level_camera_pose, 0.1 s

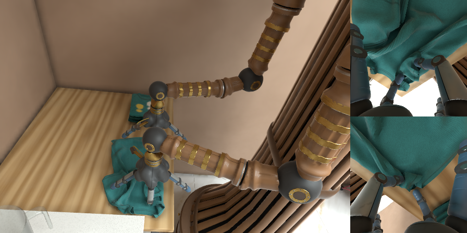R -7 799 777, 0 100 -3, -2 3 100, 42, tips 0 -31 179, 146 0 157, 0 31 179, -146 0 158. L -3 796 501, 0 100 -1, -3 1 100, 47, tips 0 34 179, 144 0 160, 0 -33 178, -146 0 157. Camera 827, 7 63 77, 99 -12 0
R498700444500600497498503600042t500500500i500500500m500500500r500500500 L499699375500600499497501600047t500500500i500500500m500500500r500500500

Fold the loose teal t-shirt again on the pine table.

R498699444500600497498503600042i501500500 L499698375500600499497501600047i503500497
